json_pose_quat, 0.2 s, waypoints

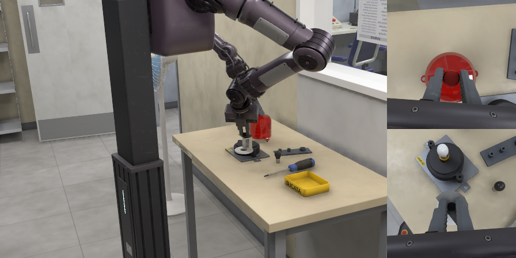R 312 11 915, 36 39 -85, 72 -69 -1, 12. L 529 208 905, 44 -15 -89, -33 -94 0, 25. Base. Camera -651 -1378 1476, 45 84 -31, 87 -49 -5
{"right": {"position": [0.312, 0.011, 0.915], "rotation": [0.112, -0.885, -0.375, -0.253], "gripper": 0.012}, "left": {"position": [0.529, 0.208, 0.905], "rotation": [0.040, 0.957, -0.165, 0.236], "gripper": 0.025}, "base": [0.000, 0.000, 0.000]}

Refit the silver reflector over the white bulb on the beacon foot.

{"right": {"position": [0.338, 0.043, 0.945], "rotation": [0.111, -0.885, -0.375, -0.252], "gripper": 0.000}, "left": {"gripper": 0.001}}
